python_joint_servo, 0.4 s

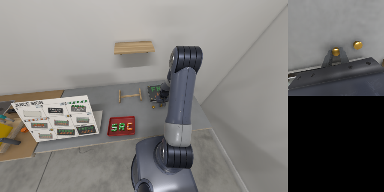R joints 11 48 101 0 31 -13, 452 -75 24, 0 0 -100, -5 100 0, 25. Torso joints 590. Base. Head -8 52. Camera 16 143 749, 61 -9 -79, -14 -99 0
arm.servo_j([0.189, 0.838, 1.763, -0.003, 0.539, -0.234])
arm.gripper.move(0.025)
torso.move(0.590)
base.move(0.000, 0.000, 0.000)
head.move(-0.139, 0.909)

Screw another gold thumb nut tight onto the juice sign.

arm.servo_j([0.162, 0.738, 1.693, -0.002, 0.710, -0.207])
arm.gripper.move(0.015)
head.move(-0.138, 0.909)
